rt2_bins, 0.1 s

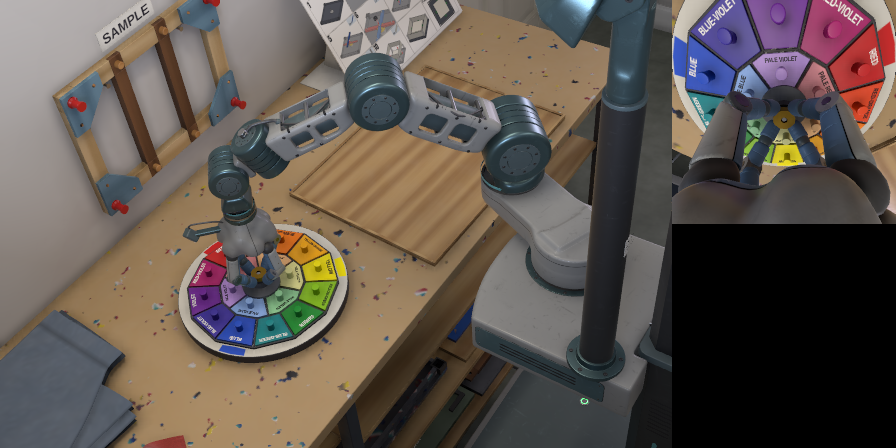R 570 258 61, 0 0 -100, 0 -100 0, 23, tips 0 -21 156, 21 0 156, 0 21 156, -21 0 156. Base. Camera -376 1017 1388, 48 -50 -72, -80 -58 -13

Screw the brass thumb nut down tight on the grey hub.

0 128 128 131 128 128 128 215 128 125 128 129 128 128 128 129 128 127 128 128 128 128 128
